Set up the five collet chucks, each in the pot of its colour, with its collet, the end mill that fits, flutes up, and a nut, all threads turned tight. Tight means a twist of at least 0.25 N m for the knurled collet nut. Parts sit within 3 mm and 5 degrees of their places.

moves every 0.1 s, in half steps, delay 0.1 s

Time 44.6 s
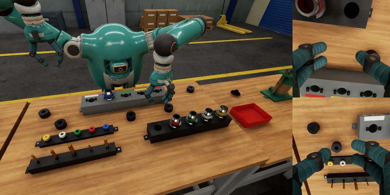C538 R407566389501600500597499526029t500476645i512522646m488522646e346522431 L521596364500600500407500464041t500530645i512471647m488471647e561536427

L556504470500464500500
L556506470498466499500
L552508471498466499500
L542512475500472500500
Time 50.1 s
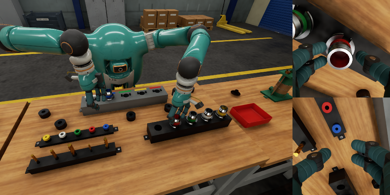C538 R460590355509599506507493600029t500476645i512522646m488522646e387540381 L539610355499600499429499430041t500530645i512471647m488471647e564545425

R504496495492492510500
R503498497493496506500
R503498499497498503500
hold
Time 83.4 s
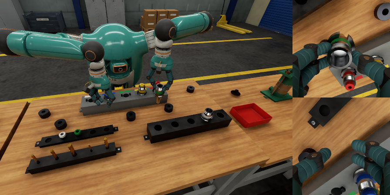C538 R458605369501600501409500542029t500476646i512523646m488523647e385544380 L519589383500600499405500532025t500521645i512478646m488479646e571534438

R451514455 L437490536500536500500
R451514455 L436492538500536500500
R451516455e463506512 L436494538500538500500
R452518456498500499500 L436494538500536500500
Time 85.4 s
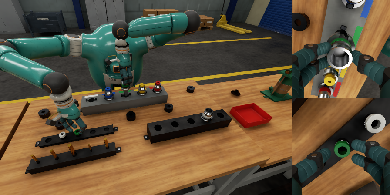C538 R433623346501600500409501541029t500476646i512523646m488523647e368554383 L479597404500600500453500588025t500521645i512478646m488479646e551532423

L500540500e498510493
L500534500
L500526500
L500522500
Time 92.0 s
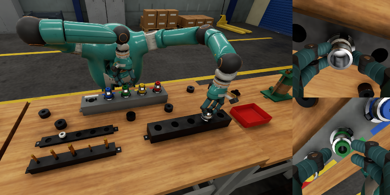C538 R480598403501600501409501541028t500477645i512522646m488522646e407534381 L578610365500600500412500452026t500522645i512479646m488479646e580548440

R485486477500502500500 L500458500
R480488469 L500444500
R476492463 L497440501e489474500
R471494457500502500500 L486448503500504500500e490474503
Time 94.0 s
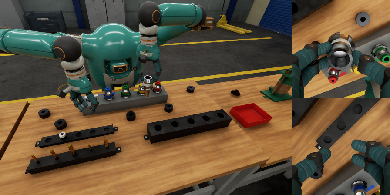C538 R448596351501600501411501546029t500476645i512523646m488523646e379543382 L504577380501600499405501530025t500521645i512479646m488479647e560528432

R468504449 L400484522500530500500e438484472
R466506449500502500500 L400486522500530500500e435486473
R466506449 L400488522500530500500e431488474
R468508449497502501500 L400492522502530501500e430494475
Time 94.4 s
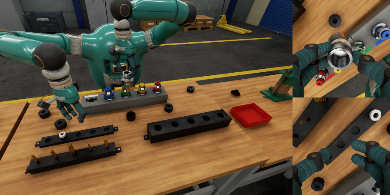C538 R440597340501600501412501548029t500476645i512523646m488523646e378545381 L481575384501600499414501552025t500521645i512479646m488479647e546524425

R468510449497502501500 L398498521502532501500e425496478
R469510452 L400502520499532502500e422500479
R469508452500502500500 L400506520497530501500e421502483
R472512455 L402518521500530500500e420508485
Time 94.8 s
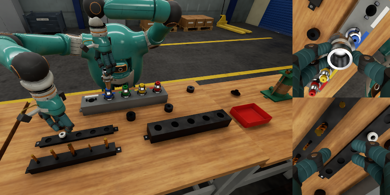C538 R433599329501600500413501549029t500476645i512523646m488523646e379547380 L459575389500600499429501571025t500521645i512479646m488479647e529523420

R475512458 L407528520500530500500e421512487
R479512466 L423544516499528502500e439522485
R483512476497502501500 L444554513499524502500e458526486
R490512481 L470548506500518500500
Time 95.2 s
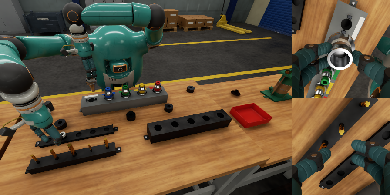C538 R428602320501600501413501549029t500476645i512523646m488523646e381550379 L440583393500600499446501584025t500521645i512479646m488479647e513527416

R492512486 L489536502500512500500
R495506492 L497518501499506502500
hold
L500496500
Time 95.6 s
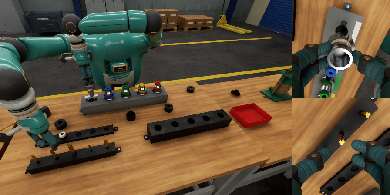C538 R426604318500600500413501550029t500476645i512523646m488523646e382551378 L437590393500600499453501588025t500521645i512479646m488479647e509531414

L500496500500500500500
R500504500t500504500i500497500m500497500 L498500499
R502518501500504500500t500505500i500496500m500496500 L493512495503500499500
R502534501501506498500i500496500 L488524493503498499500
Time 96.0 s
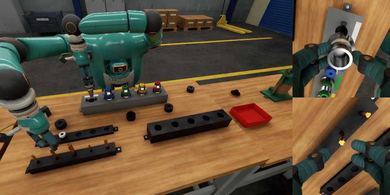C538 R426606318500600500414501551024t500479645i512521646m488521646e382552378 L436592393500600499453500588025t500521645i512479646m488479647e508532413

R502546501501508498500t500503500i500496500m500496500 L491534496
R500548500500510500500t500503499i500498500m500499500 L496538499
R499542502500508500500t500501500i500498500m500498500 L500542500
R502532501500506500500t500503499i500498499 L500540500
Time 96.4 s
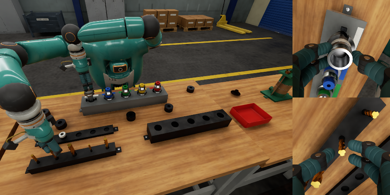C538 R427615318501600500417501556018t500483645i512517646m488518646e381556377 L435601392500600500452500588025t500521645i512479646m488479647e507536411

R500518500t500500501i500499500 L500534500
Rt500503499i500498499m500498499 L500528500
Rt500499501i500500501m500500501 L500520500
Rm500500501 L500516500
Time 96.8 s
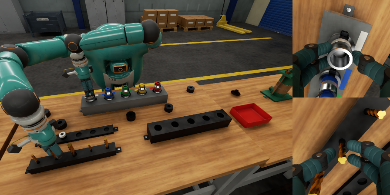C538 R427618318501600500418501558015t500484645i512516646m488516646e381557377 L435607392500600500453500588025t500521645i512479646m488479647e507539410

L500508500
Rt500499500
hold
hold
R498500499500490500500
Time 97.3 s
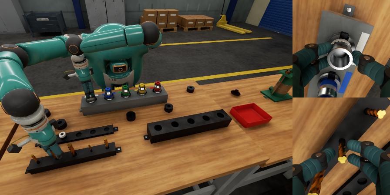C538 R427618318501600500418501557017t500483646i512516647m488517647e381557377 L435609392500600500453500588025t500522645i512479646m488479647e507541410

R498500499500482500500
R497500501500488500500
hold
R500500500
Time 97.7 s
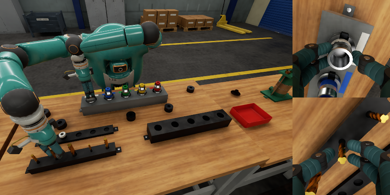C538 R426618318501600500414501550017t500482646i512516647m488517647e381557377 L435609392500600500453500588025t500522645i512479646m488479647e507541410

hold
Rt500504500i500495500m500495500 L500500500t500479491i500517494m500518493
Rt500505500m500494500 Lt500492497i500506498m500506498
Rt500505500i500494500m500494500 L500498500t500501500i500499500m500499500
Rt500505500i500494500m500494500 Lt500502500i500498500m500498500
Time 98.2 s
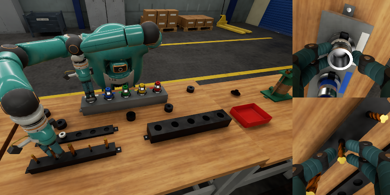C538 R426618318501600500414501550011t500485646i512513647m488513647e381557377 L435609392500600500453500588026t500522645i512479646m488479647e507541410

Rt500505500i500494500m500494500 Lt500503500i500497500m500497500
Rt500503500i500499500m500494500 Lt500503500i500496500m500496500
Rt500504498i500496498m500497498 L500496500t500512500i500488500m500487500
Rt500508496i500492496m500496497 L500482500501498498500m500489500
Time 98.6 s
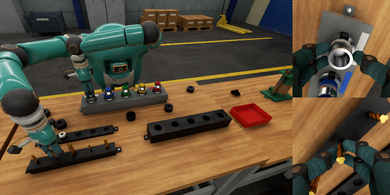C538 R426618318501600500414501550002t500489646i512511648m488506647e381557377 L435609392500600500453500588035t500527645i512475646m488474647e507540410

Rt500511494i500489495m500494496 L502466501501494498500t500508500
Rt500510495i500489495 L511458504500488500500e511472511
Ri500488495m500496498 L525456507500482500500e525468512
Rm500497499 L544460515500476500500e546466513
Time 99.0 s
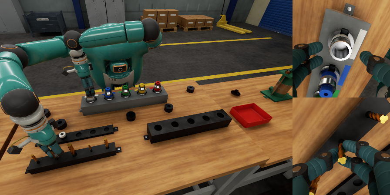C538 R426618318501600500414501550000t500491644i512510647m488502644e381557377 L436602392501600500448500586054t500536645i512465646m488465647e508537411

L559468518500470500500e561468515
L569474520500468500500e571472516
R500496500 L575480522500468500500e576474520
R500478500 L578482525500468500500e576474525
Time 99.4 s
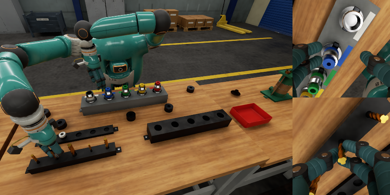C538 R426618318501600500414501550000t500491644i512510647m488501644e381558377 L448595396500600500431500573055t500536645i512465646m488464647e520530414

R502460501 L578488525500468500500e574482526
R502444501 L579490524502468501500e574484530
R505438504 L581494524503468499500
R518424515499498502500 L579494524501468498500
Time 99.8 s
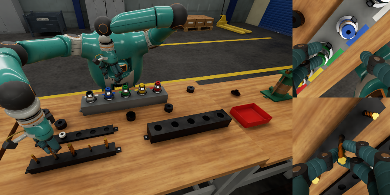C538 R426610318501600500414501551000t500491644i512510647m488501644e381554378 L465592402499600500416499554055t500536645i512465646m488464647e538525421

R529422530 L578498525500468500500
R544424547e511456511 L580498526500468500500
R555436557501500503500 L581500524501470498500
R562448562 L579500524501470498500e565500555
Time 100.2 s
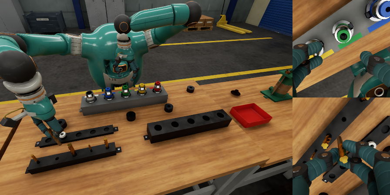C538 R434592326500600499413500550000t500492644i512510647m488501644e384544380 L485591408499600500404499528055t500536645i512465646m488464647e558524433

R565460565 L579502524500468500500e563506558
R568466569499500502500 L579502524500468500500e564510563
R571468572 L579504524501468498500e559510563
R571476572502500501500 L578506525501468498500
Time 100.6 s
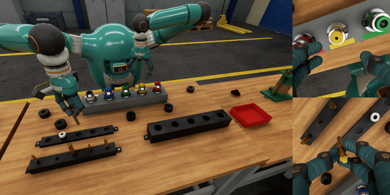C538 R447584339498600499413499550000t500492644i512510647m488501644e387540381 L501592413499600500400499508055t500536645i512465646m488464647e569525443

R571480572502500501500 L579506524500468500500
R573486573501500503500 L581508524500468500500
R573486573t500508497i500487494e548474508 L578510525500468500500
R573490573 L578512525501468498500
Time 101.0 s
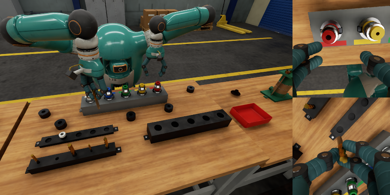C538 R465579357497600499413497550000t500492644i512510647m488501644e399533382 L520593419499600500402499480055t500536645i512465646m488464647e584533463

R571492572502500501500 L579510524501468498500
R571494572501500503500 L579512524500468500500
R573496573 L578516525500468500500
R575496573 L576516525501468498500
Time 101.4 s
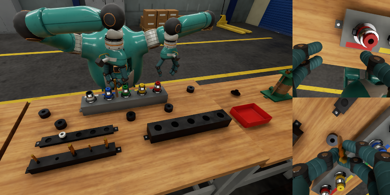C538 R481577373495600500413496549000t500491645i512510647m488501644e412530384 L538596425499600500410499456055t500536645i512465646m488464647e591541481

R573498573 L577518523501468498500
R571500572501500503500 L575520522500468500500
R573504573 L576522525500468500500
R573504573 L574526524501468498500
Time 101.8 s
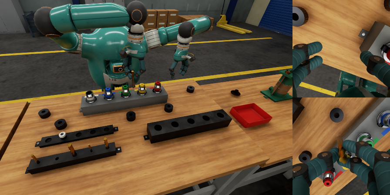C538 R497577390494600500413494549000t500491645i512510647m488501644e428528389 L555600430499600500424499435055t500536645i512465646m488464647e593549497

R572506575500500500500e573492539 L572530523501468498500e498532557
R573508573e575496544 L569536522498468499500
R572512570e575502546 L563540520498470499500
R565516565499500502500 L556546517501472498500
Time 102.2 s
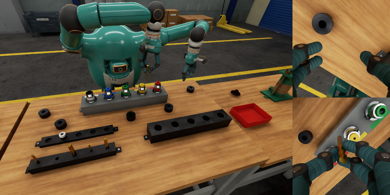C538 R511578404493600500413494549000t500491645i512510647m488501644e441527396 L569606435499600499439499420055t500536645i512465646m488464647e592554506

R557516558 L543546512501474498500
R542518542 L527542508500478500500
R527516525 L514534503500486500500
R511510511 L504518500499492497500
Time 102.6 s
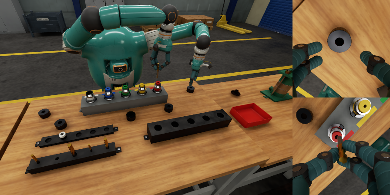C538 R523582417492600500413493550000t500491645i512510647m488501644e454529406 L578616438499600500456499410055t500536645i512465646m488464647e590556512

R503504503
L497500501500500500500
hold
R499502497 L500502500
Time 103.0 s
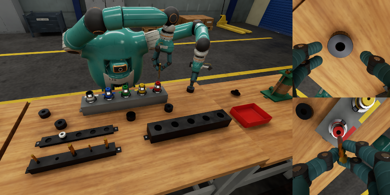C538 R525583419492600500413493550000t500491645i512510647m488501644e456530407 L579619438500600499459499409055t500536645i512465646m488464647e590556512

R497510492502500501500 L500512500
R494518487 L499526502499500502500
R495520490 L500536500
R498516495 L500538500
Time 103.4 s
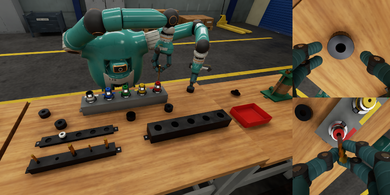C538 R524586417492600501413493550000t500491645i512510647m488501644e455531405 L579622438499600499459499409055t500536645i512465646m488464647e590556512

R501508498 L500532500
L500524500
L500512500
hold
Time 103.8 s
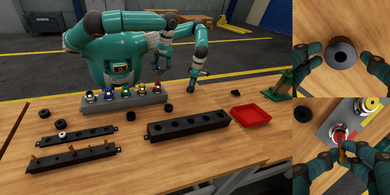C538 R524588417492600501413493550000t500491645i512510647m488501644e455532404 L579629438499600499459499409055t500536645i512465646m488464647e590555511

L500500500
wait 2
R499502502
R500502506499500497500
R500502504
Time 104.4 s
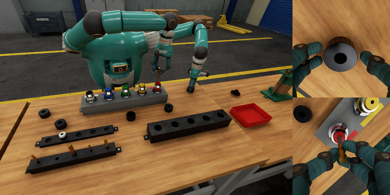C538 R524588417492600500413493550000t500491645i512510647m488501644e455532404 L579629438499600499459499409055t500536645i512465646m488464647e590555511

hold
R500504500
R500506500
R500506500
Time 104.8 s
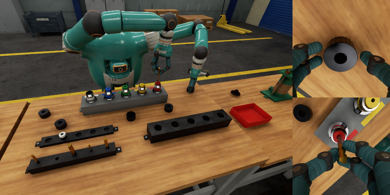C538 R524589417493600500413494550000t500491645i512510647m488501644e455532404 L579629438499600499459499409055t500536645i512465646m488464647e590555511

R500506500
hold
hold
hold
R501510498501500503500i500486494
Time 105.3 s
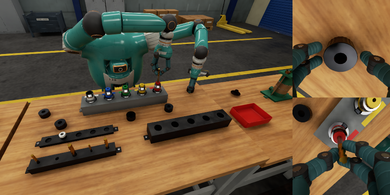C538 R524590417493600500413494550000t500491645i512510647m488501644e455533404 L579629438499600499459499409055t500536645i512465646m488464647e590555511

R503520499
R503524499
R500522500
R500520500
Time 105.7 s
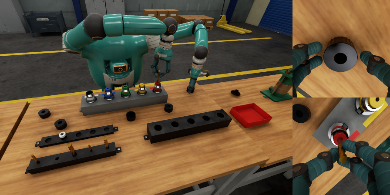C538 R524593417492600501413493550000t500491645i512510647m488501644e456535403 L579629438499600499459499409055t500536645i512465646m488464647e590555511

R500516500
hold
R500502500
hold
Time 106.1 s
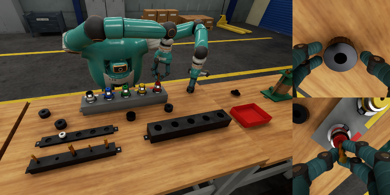C538 R524597417492600501413493550000t500491645i512510647m488501644e456536403 L579629438499600499459499409055t500536645i512465646m488464647e590555511

hold
Rt500504498i500493497m500499499 Lt500495500i500505500m500505500
R500498500t500499500i500499500m500499500
Rt500498500i500501500m500502500 Li500505500m500505500
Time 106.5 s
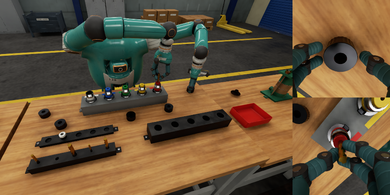C538 R524597417492600501413493550000t500491645i512510647m488501644e456536403 L579629438499600499459499409050t500534645i512467647m488466647e590555511

Rt500498500i500503500m500503500 Lt500495500i500505500m500505500
Rt500497499i500504499m500505500 Li500505500m500505500
R500496500t500492500i500507499m500512501 Lt500496500i500501500m500506500
R500480500t500489500i500510499m500517502 Lt500496499i500504499m500504499
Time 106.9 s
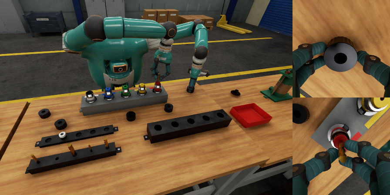C538 R524596417492600501413493550005t500487645i512513647m488504644e456536403 L579629438499600499459499409042t500530645i512471647m488471647e590555511

R500462500t500491501i500508500m500515502 Lt500484496i500512497m500512497
R498452499m500510502 Lt500473490i500521494m500520493
R495452496 L500498500t500470488i500523493m500523492
R478470485t500499500 L496486499500496500500t500470488i500524492m500524492
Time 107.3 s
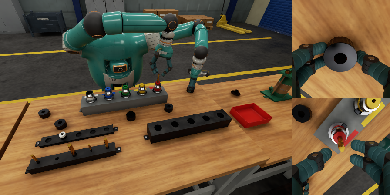C538 R524588417492600501413493550027t500477645i512522646m488521646e455533404 L579629438499600499459499409038t500528645i512472646m488473646e590555511

R459490472501500498500 L491474496500492500500t500471488
R439502458m500501500 L479464492500488500500
R424508447501502498500 L473456487500482500500
R417512443 L465452485500476500500
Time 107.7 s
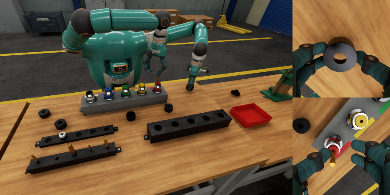C538 R514586410493600501413494550028t500477645i512522646m488522646e446530398 L576623437499600499466498406038t500527645i512473646m488473646e590555511

R415514442e412498456 L460450482500474500500
R416516445500502500500 L456448481503474499500
R415516442501502498500 L454448480502472501500
R415518442 L452448480500472500500
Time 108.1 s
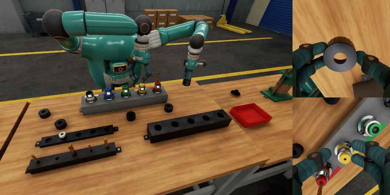C538 R495589397495600501414495551029t500477645i512522646m488522646e427530388 L567612433499600499486499401038t500527645i512473646m488473646e592553505

R415518442 L451450481500472500500
R417518443500500500500 L451450481500472500500
R417518443499502497500 L452452480500472500500
R417520443e412514496 L451452477500472500500
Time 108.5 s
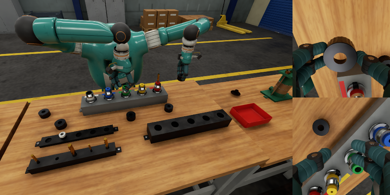C538 R477593384496600501414496551029t500477645i512522646m488522646e407534381 L556601429499600499507499400038t500527645i512473646m488473646e593548496

R417522443e420514502 L448452478500472500500
R419522443500500500500 L450452479500472500500e490466449
R419522443501500498500 L450454479500472500500e484460451
R419522443 L448454478500472500500
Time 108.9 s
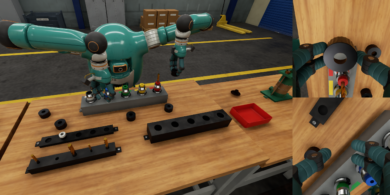C538 R459598371497600500415498552029t500477645i512522646m488522646e388538381 L545590424500600499528499404038t500527645i512473646m488473646e591542484

R417526443498502499500 L447456477501472503500
R419524443498502499500 L447458477499472502500
R419528443501502498500 L447462477500474500500
R419530443 L447470477500474500500
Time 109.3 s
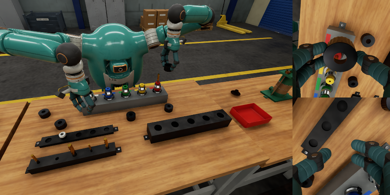C538 R440604358499600500415499553029t500477645i512522646m488522646e373544384 L533581419499600499548500412038t500527645i512473646m488473646e587534473

R420532446498500499500e454516519 L450478479500476500500
R429532451498500499500e463510518 L458488482499480502500
R439534458499502497500 L464498486499484502500
R458534471 L478510491500486500500
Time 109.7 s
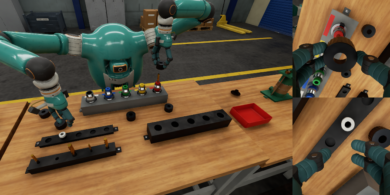C538 R422612345500600500416500554029t500477645i512522646m488522646e361549388 L522578414499600500563500423038t500527645i512473646m488473646e580527462

R475526482 L487516495500490500500
R490514492 L496514499
hold
hold
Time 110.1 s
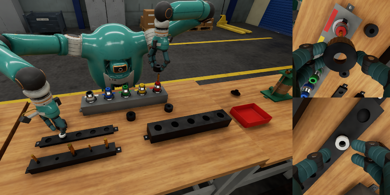C538 R419616342501600500416500554029t500477645i512522646m488522646e360550388 L520580413499600500567501426038t500527645i512473646m488473646e579526460

hold
R500520500 L506510507
R500538500 L512524513498498499500
R501542503 L511536511e512510513
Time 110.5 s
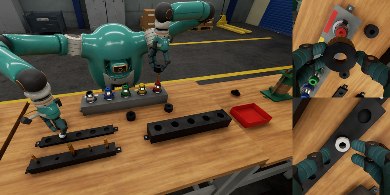C538 R419620342500600500416500554029t500477645i512522646m488522646e360552388 L522583415499600499567500426038t500527645i512473646m488473646e581528462

R502534501 L505542504e507506505
R500520500 L500546500
L500548500
L500548500
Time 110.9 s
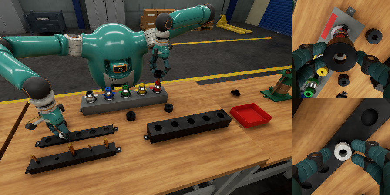C538 R419625342500600500416500554029t500477645i512522646m488522646e360553387 L522591415499600499567500426038t500527645i512473646m488473646e582529462

L500544500
L500534500
L500524500
L500518500
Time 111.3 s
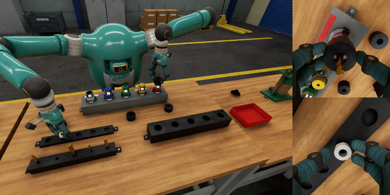C538 R419624343501600500416500554029t500477645i512522646m488522646e360553387 L522600415499600499567500426038t500527645i512473646m488473646e583532460

L500512500
L500506500
hold
hold
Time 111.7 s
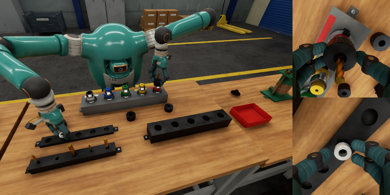C538 R419624343501600500416501554029t500477645i512522646m488522646e360553387 L522603415499600499567500426038t500527645i512473646m488473646e583533459

Rt500504500i500496500m500496500 L500502500500502500500
Rt500505500i500495500m500495500 L500506500500512500500
Rt500505500i500495500 L500504500500546500500
Rt500505500i500495500m500495500 L498502499500582500500e501502498
Rt500505500i500495500m500495500 L498502499500600500500
